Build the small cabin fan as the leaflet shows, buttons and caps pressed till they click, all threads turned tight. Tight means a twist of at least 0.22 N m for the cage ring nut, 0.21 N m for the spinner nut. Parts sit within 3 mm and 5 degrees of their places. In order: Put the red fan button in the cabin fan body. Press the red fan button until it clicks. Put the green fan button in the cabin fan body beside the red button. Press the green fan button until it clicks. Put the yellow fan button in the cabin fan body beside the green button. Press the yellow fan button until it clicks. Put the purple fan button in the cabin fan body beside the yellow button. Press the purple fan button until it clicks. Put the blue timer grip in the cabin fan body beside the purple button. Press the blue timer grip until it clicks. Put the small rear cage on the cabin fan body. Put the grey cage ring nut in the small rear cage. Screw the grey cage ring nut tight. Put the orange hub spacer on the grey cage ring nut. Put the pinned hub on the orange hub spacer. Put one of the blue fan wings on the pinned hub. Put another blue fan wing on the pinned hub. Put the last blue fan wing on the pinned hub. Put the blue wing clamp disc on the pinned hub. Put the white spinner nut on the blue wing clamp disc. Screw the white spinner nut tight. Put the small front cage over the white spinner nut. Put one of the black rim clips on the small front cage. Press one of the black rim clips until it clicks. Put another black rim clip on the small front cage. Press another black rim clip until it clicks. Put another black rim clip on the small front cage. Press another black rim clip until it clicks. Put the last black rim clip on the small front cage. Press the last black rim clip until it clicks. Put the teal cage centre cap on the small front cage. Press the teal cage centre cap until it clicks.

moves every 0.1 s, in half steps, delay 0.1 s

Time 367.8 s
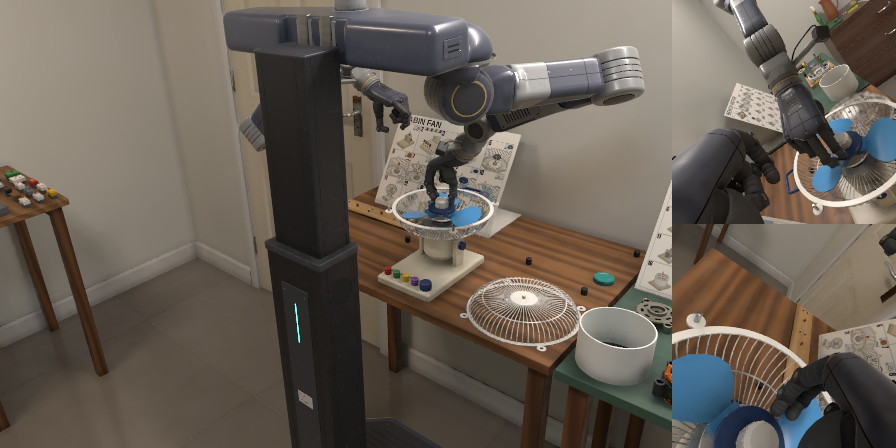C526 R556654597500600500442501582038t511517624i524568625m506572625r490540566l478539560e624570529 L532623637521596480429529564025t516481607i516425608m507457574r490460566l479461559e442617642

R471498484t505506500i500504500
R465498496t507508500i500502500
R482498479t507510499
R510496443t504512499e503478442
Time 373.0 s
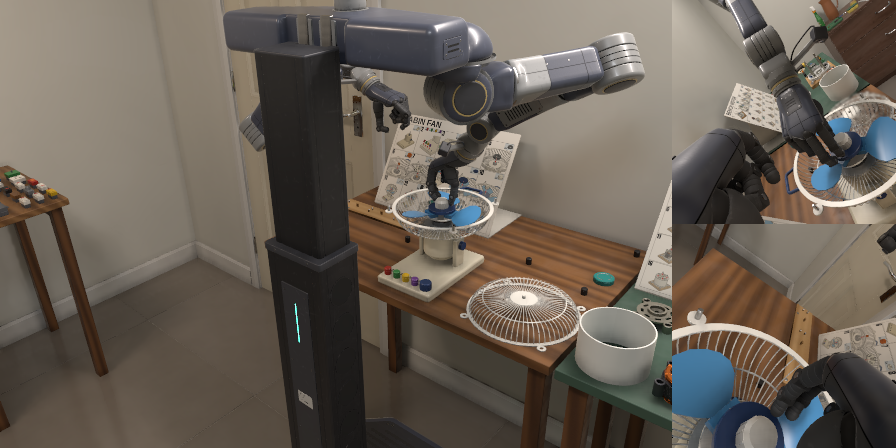C526 R556654598500600499442501582037t513517624i523565625m506572625r490540566l478539560e624565533 L532623637521596480429529564025t516481607i516425608m507457574r490460566l479461559e442617642

R477500477t503505500
R469498485t505506500
R465496496t507507500
R479496477t511509500
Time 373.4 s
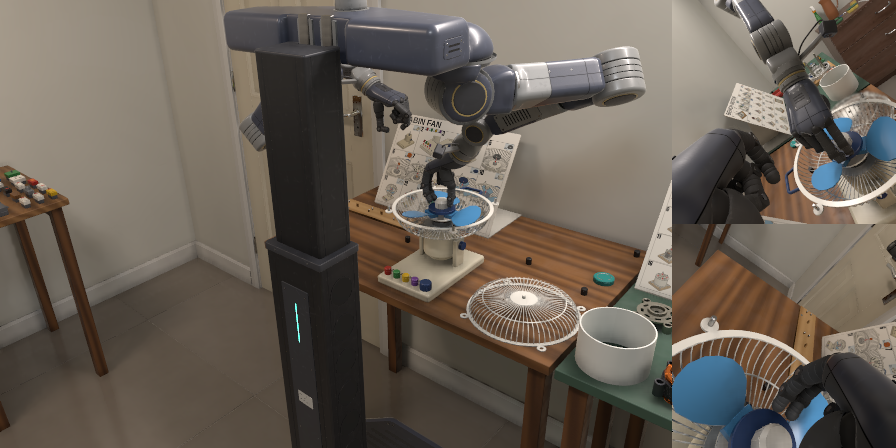C526 R553654595501600500442501581042t507515624i523571625m506572625r490540566l478539560e624571531 L532623637521596480429529564025t516481607i516425608m507457574r490460566l479461559e442617642

R501496438t514513500i501501501
R513498446t509510499
R511498486t499500500
R522502521t496497501
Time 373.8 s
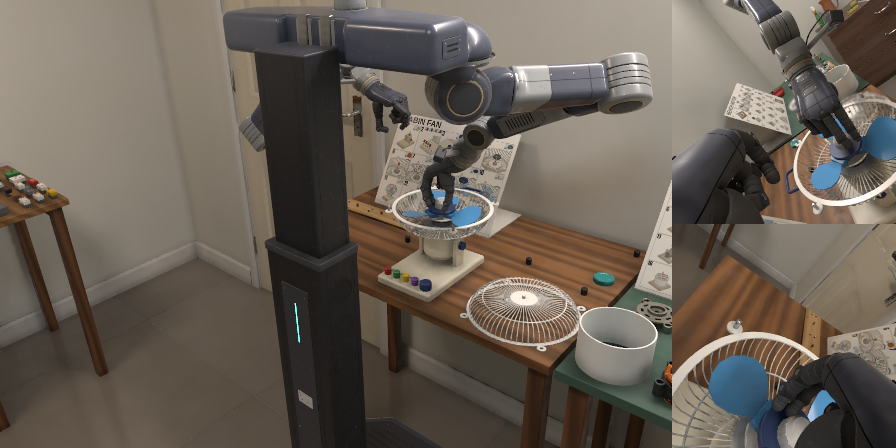C526 R553654587500600500442500581034t520526624i524573626m506577626r490540566l478539560e624569522 L531622637521596480429529564025t516481607i516425608m507457574r490460566l479461559e442617642

R544502535t496496500m500495499e493432549
R552500529m500494499
R546500510t499499500m500493499
R513500499i498493499m500498500
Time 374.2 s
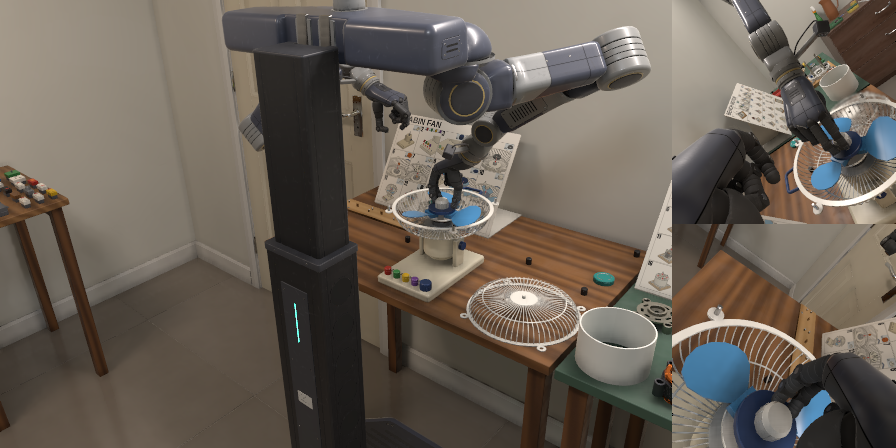C526 R561654593500600500442500581038t515522624i525578626m507572625r490540566l478539560e623555530 L532623638521596480429529564025t516481607i516425608m507457574r490460566l479461559e442617643

R466500497i498491498m500501500
R455498498i498491498
R475498498i499493499
Ri500499500
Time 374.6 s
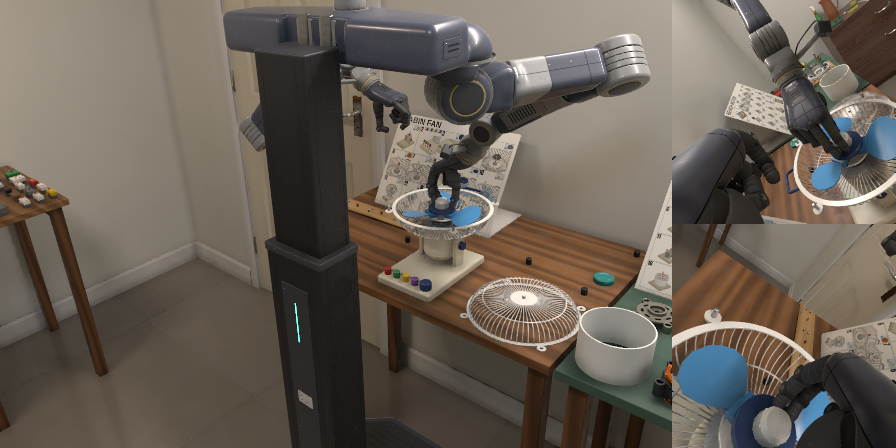C526 R556654593500600500442500582034t515521625i523570625m507572625r490540566l478539560e624565528 L532623637521596480429529564025t516481607i516425608m507457574r490460566l479461559e442617642

Ri501502501
hold
hold
R498502496i500501500
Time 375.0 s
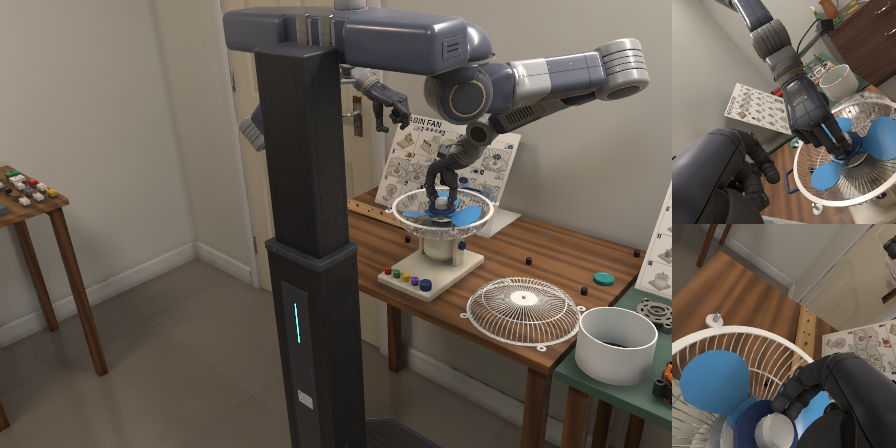C526 R556654593500600500442500581035t515521625i524571625m507572625r490540566l478539560e624565528 L532623637521596480429529564025t516481607i516425608m507457574r490460566l479461559e442617642

R497502497
R497502497500494500500
R497500499500488500500
R497500499500486500500
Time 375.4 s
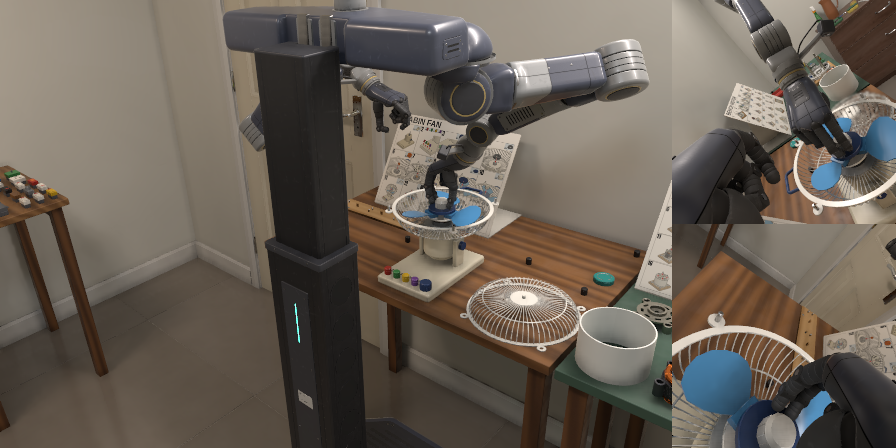C526 R556655593500600500439500580035t515521625i524572625m507572625r490540566l478539560e624562531 L532623637521596480429529564025t516481607i516425608m507457574r490460566l479461559e442617642

R497500497500486500500
R499498498500488500500
R498502496500488500500
R496502495500486500500
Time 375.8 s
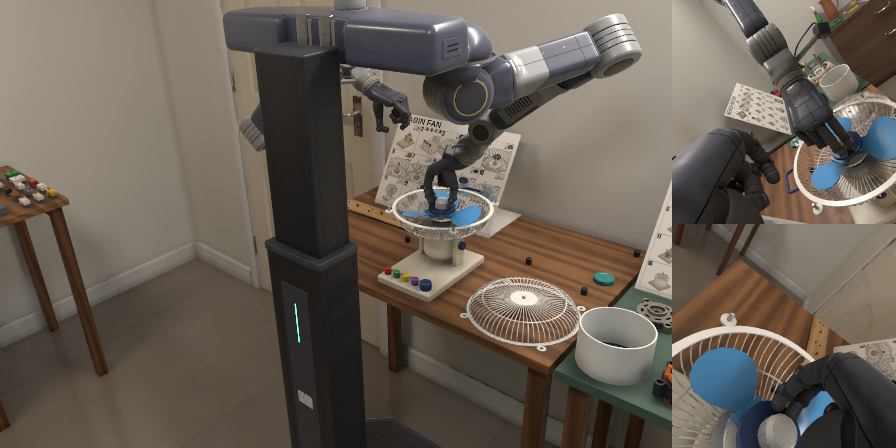C526 R556655593500600499432500573035t515521625i524572625m507572625r490540566l478539560e620552540 L532623637521596480429529564025t516481607i516425608m507457574r490460566l479461559e442617642

R500498500502488499500
R502496505504490500500e459444555
R498498501501488502500e476472530
R497500493498488501500t500509500i500493500m500493500
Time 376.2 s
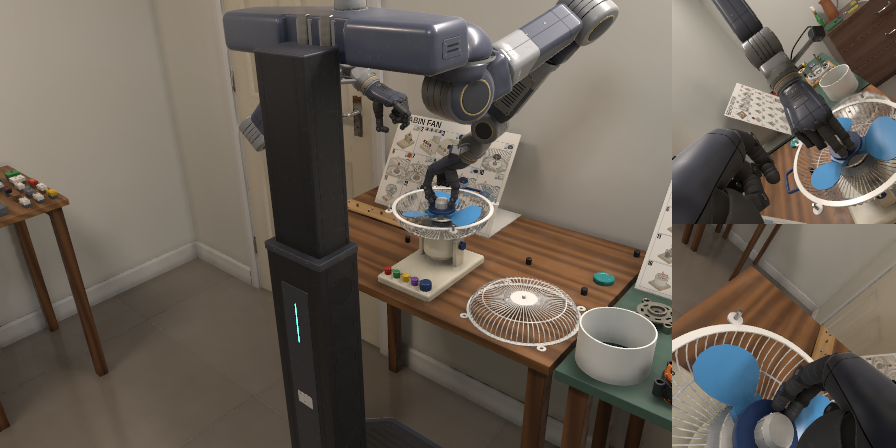C526 R556654594499600501425499566035t515521625i524572625m507572625r490540566l478539560e612540551 L532623637521596480429529564025t516481607i516425608m507457574r490460566l479461559e442617642

Rt500513500i500488500m500489500e494494507
Ri500489500m500489500
Rt501506498i500500499m499500499r500500499
Rt502518493i499496497m499496496r500500497l501501498
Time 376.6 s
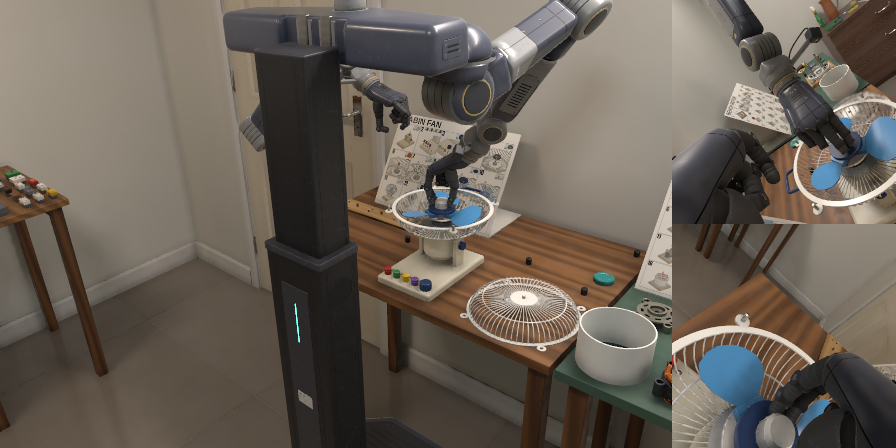C526 R556654593500600500423500563025t515526626i524566626m507566626r490540566l478539560e612540552 L532623637521596480429529564025t516481607i516425608m507457574r490460566l479461559e442617642

Rt503528488i498490495m499491494
R497500499500512500500t503528489i498488496r500500497l501501497
R495498498500534500500t503528490i498486496m500488496r500500497
R495498498500552500500t504528490r500500497l500500498e563610400
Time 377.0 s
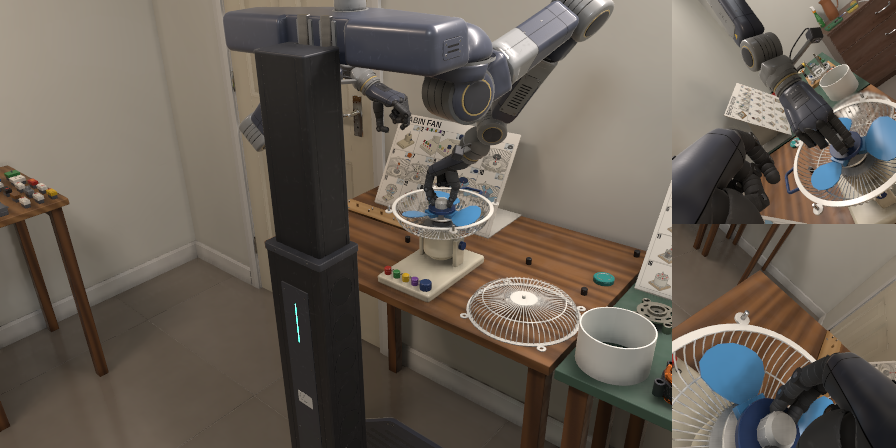C526 R556655593500600500427500569022t513528624i524566625m506566624r490540563l479540557e617546545 L532623637521596480429529564025t516481607i516425608m507457574r490460566l479461559e442617642

R497498499500558500500r500500497l500500498
R498498501500560500500t510529489m499487495r500500497l500500498
R498498501502562499500e507634431
R500498500502562499500t512529490r500501497l500501498
